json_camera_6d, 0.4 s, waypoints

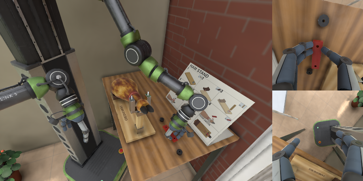R -257 181 557, -13 86 48, -86 -34 38, 98, tips 0 -58 145, 12 57 147, -12 57 147. L 195 240 676, -2 79 62, -91 23 -33, 19, tips 0 17 144, 12 -19 146, -12 -19 146. Base. Camera 646, 0 -79 -61
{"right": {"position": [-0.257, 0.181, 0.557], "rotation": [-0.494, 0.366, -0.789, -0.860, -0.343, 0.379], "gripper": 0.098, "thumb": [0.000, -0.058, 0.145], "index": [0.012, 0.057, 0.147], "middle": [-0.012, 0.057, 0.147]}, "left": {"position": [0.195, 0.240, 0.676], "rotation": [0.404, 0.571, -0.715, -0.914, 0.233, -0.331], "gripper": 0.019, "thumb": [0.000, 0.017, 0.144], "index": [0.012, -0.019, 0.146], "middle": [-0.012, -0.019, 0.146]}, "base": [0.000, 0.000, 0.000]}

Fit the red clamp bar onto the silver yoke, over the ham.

{"right": {"position": [-0.257, 0.181, 0.557], "rotation": [-0.494, 0.366, -0.789, -0.860, -0.343, 0.379], "gripper": 0.098, "thumb": [0.000, -0.059, 0.145], "index": [0.012, 0.057, 0.147], "middle": [-0.012, 0.057, 0.146]}, "left": {"position": [0.208, 0.142, 0.597], "rotation": [0.766, 0.508, -0.394, -0.619, 0.416, -0.666], "gripper": 0.005, "thumb": [0.000, -0.009, 0.129], "index": [0.012, 0.005, 0.136], "middle": [-0.012, 0.005, 0.136]}, "base": [0.000, 0.000, 0.000]}
